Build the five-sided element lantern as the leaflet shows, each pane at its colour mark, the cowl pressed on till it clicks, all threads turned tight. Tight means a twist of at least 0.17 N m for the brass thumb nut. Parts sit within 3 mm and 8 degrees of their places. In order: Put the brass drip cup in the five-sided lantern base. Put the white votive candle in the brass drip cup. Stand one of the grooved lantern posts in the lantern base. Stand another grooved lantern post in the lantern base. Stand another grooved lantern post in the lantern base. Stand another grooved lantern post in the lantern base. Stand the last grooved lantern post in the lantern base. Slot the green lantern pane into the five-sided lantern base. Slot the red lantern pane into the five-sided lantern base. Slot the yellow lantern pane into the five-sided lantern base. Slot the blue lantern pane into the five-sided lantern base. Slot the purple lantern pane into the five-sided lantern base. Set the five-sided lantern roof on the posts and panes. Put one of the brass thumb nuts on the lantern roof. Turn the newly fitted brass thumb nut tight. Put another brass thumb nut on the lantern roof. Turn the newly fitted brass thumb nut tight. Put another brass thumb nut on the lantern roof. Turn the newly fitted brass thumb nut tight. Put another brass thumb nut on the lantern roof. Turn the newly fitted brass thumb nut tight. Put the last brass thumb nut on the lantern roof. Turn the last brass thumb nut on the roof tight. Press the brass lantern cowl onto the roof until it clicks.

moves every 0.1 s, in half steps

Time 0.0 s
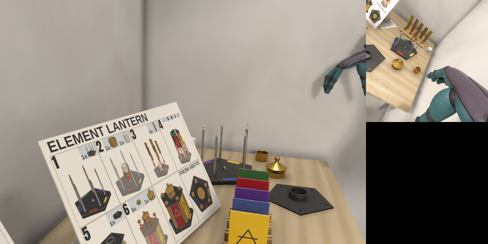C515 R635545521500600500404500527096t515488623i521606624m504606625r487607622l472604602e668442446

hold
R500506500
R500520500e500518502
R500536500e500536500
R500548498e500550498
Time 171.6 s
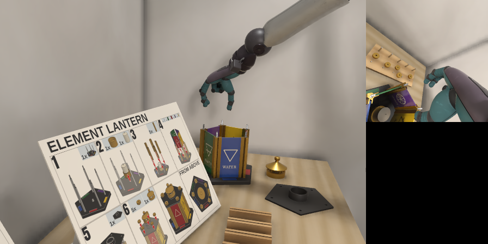C515 R530556511506597525410494543062t515508624i524585626m507586625r490540566l478539560e617458453

R533506420489432502500e601508553
R542528403488428500500e606522570
R552546391488422500500e612544595
R563560384486418498500e617568616
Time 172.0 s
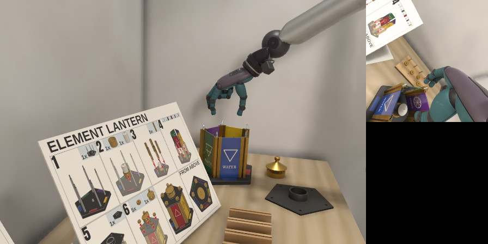C515 R536560496497598520400497503063t515508624i524586626m507586625r490540566l478539560e634460463

R579568387486416498500
R593572397486414496500
R607574412487414494500
R619576428487414492500
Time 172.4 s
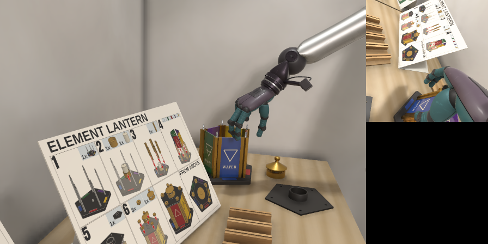C515 R551572478493599510411498454063t515508624i524586626m507586625r490540566l478539560e653476483

R627576441489414490500
R631576452492416489500
R626576459494420489500
R611576465494426489500
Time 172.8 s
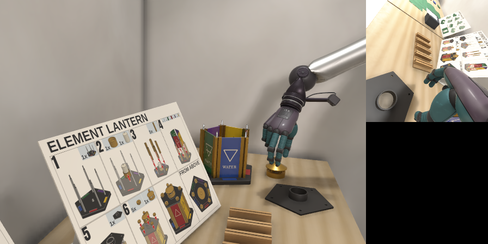C515 R573586469495600503444499417063t515508624i524586626m507586625r490540566l478539560e666494493

R583570473496438489500
R556558481498454489500
R530536489499472494500
hold
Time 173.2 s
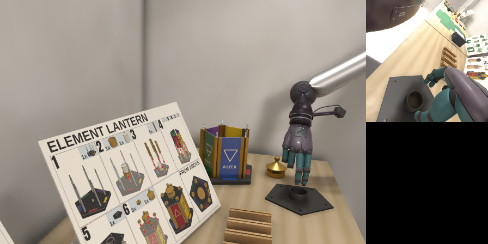C515 R584596466499600500471500404063t515508624i524586626m507586625r490540566l478539560e666501497

hold
hold
hold
R498518500
R496534499
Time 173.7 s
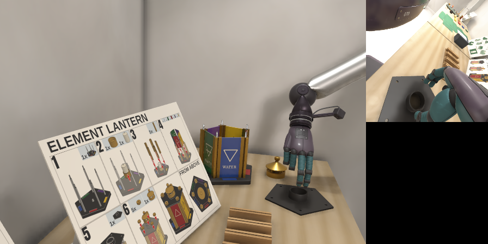C515 R585597465500600500473500404063t515508624i524586626m507586625r490540566l478539560e665502498

R494546499
R496546499
R498542500
R500538498
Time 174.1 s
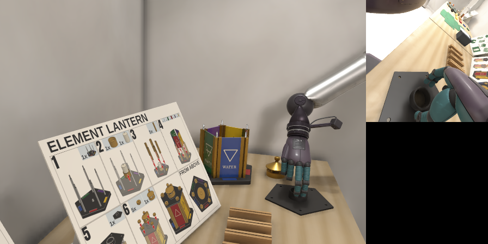C515 R584605466500600500473500404063t515508624i524586626m507586625r490540566l478539560e662506501

R500526498
hold
hold
Rt500506500i500495500m500495500
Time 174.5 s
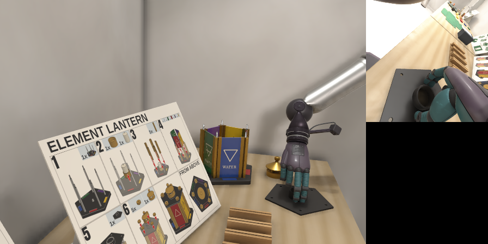C515 R584608466500600500473500404063t515508624i524586626m507586625r490540566l478539560e661508502

hold
Rt500506500m500495500
Rt500504500i500495500m500495500
Rt500504500i500495500m500495500
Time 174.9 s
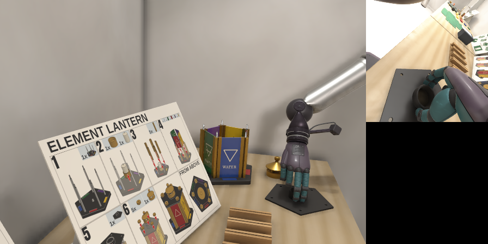C515 R584608466500600500473500404052t515514624i524581626m507580625r490540566l478539560e661508502

Rt500499500i500495500m500495500
Ri500494500m499500500
Rt501510499i499495499m500496499r500500499l501500499
Rt501522496i499490498m500491497r500500497l501500497
Rt502530493i498486497m500486496
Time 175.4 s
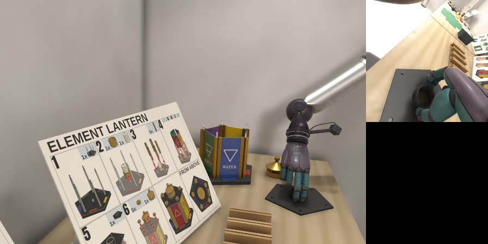C515 R584608466500600500473500404045t515516624i524576625m506576625r490540564l479539558e661508502

Rr500500497l501500497
Rt502529493i498484496m499485496r500500497
Rl500500498
Ri498484497r500500497l500500498
hold
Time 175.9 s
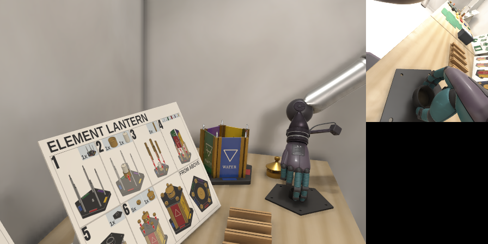C515 R584608466500600500473500404044t515516624i524575625m506575625r490540560l479539555e661508502

Rr500501497l500501498
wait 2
Rt501529493r500501498l500501498
R498498500
hold
Rr500502499
hold
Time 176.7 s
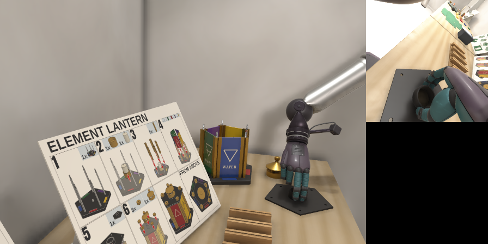C515 R584608466500600500473500404044t515516624i524575625m506575625r490543556l478541551e661508502

hold
R500470498500504500500
R498438498500508500500
R498396498500520500500e542436452
R492362499500530500500e553422435
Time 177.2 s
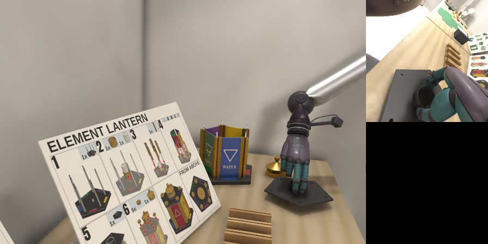C515 R583600466500600500468500405044t514516624i524575626m506576625r490543556l478541551e664503499

R477348502500546500500e551416423
R457352505500558500500e533412420
R425372510500572500500e499410427
R398394516500582500500e464406435
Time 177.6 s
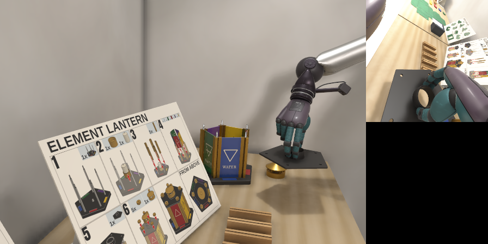C515 R577575467500600500439500420044t514516624i524575626m506576625r490543556l478541551e670487486

R379420523500590500500e431404440
R373442532500594500500e407402437
R382458544500598502500e399402423
R398464557502598502500e393406406
